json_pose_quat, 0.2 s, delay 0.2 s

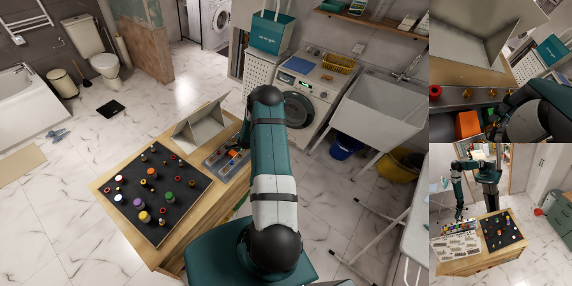R 597 -183 114, 0 0 -100, 94 -35 0, 6, tips 15 37 124, 24 56 126, 7 59 125. Base. Head -18 52. Camera 12 149 1001, 59 -19 -79, -31 -95 0
{"arm": {"position": [0.597, -0.183, 0.114], "rotation": [0.000, -0.822, -0.570, -0.001], "gripper": 0.006, "thumb": [0.015, 0.037, 0.124], "index": [0.024, 0.056, 0.126], "middle": [0.007, 0.059, 0.125]}, "base": [0.000, 0.000, 0.000], "head": [-0.317, 0.904]}

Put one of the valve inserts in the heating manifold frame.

{"arm": {"position": [0.638, -0.279, 0.115], "rotation": [-0.003, -0.852, -0.524, 0.001], "gripper": 0.000, "thumb": [0.017, 0.052, 0.119], "index": [0.022, 0.048, 0.123], "middle": [0.006, 0.051, 0.121]}, "base": [0.000, 0.000, 0.001]}
